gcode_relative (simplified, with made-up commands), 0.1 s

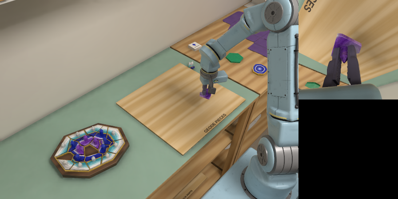R 444 -147 105, 0 0 -100, 53 85 0, 12. Base. Camera -28 636 884, 53 -51 -68, -70 -72 0

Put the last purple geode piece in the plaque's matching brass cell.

G91 G1 X6.9 Y26.4 Z0.2 A-0.2 B0.1 C-2.7 S7.0
